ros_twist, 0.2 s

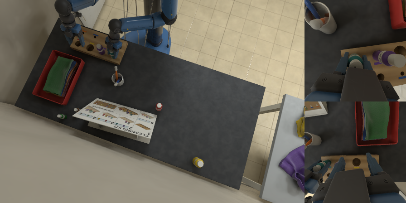R 505 -87 197, 31 16 -94, 47 -88 0, 68. L 399 69 77, 42 2 -91, 4 -100 0, 41. Base. Camera 627 601 1188, -13 -11 -98, -64 77 0

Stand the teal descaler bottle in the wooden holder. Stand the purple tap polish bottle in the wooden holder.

right_twist: {linear: {x: 0.000, y: 0.000, z: 0.000}, angular: {x: 0.00, y: 0.00, z: 0.00}}
right_gripper: {position: 0.068}
left_twist: {linear: {x: -0.003, y: -0.003, z: -0.021}, angular: {x: 0.00, y: 0.00, z: 0.00}}
left_gripper: {position: 0.031}
cmd_vel: {linear: {x: 0.000, y: 0.000}, angular: {z: 0.00}}
